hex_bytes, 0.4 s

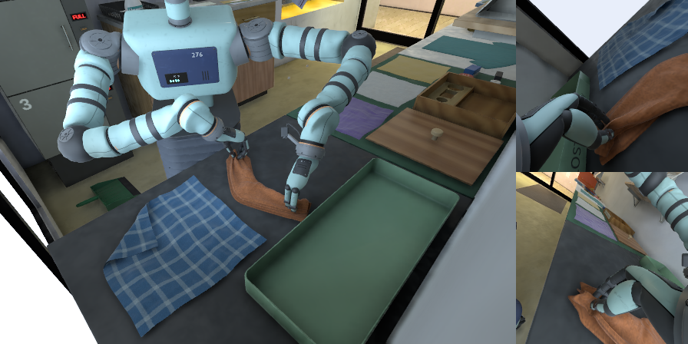R -70 505 678, 1 98 18, 98 -4 17, 1, tips 13 33 105, 18 47 106, 3 46 106. L 78 507 486, -1 100 -1, 40 1 92, 10, tips 13 -30 103, 18 -52 105, 3 -54 105. Base. Camera 1310, -1 65 76, 100 1 0

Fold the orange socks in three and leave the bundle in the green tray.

8287E466F8047ED80E7F88027587F38028937F280487B7F783783B6768038087AA50A7FE89D80880177A8037FF7767FF800800800
